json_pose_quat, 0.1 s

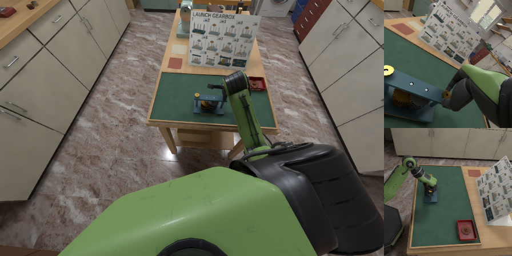R 485 -306 126, 1 -5 -100, 83 -55 3, 9, tips 15 30 124, 16 64 125, 6 44 74, -10 40 66. Base. Camera 111 -18 639, 43 -13 -89, -29 -96 0
{"arm": {"position": [0.485, -0.306, 0.126], "rotation": [0.023, 0.880, 0.474, -0.008], "gripper": 0.009, "thumb": [0.015, 0.030, 0.124], "index": [0.016, 0.064, 0.125], "middle": [0.006, 0.044, 0.074], "ring": [-0.010, 0.040, 0.066]}, "base": [0.000, 0.000, 0.000]}

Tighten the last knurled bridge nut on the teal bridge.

{"arm": {"position": [0.484, -0.306, 0.126], "rotation": [-0.020, 0.937, 0.337, 0.091], "gripper": 0.000, "thumb": [0.019, 0.063, 0.110], "index": [0.021, 0.034, 0.111], "middle": [0.006, 0.043, 0.071], "ring": [-0.010, 0.040, 0.063]}}
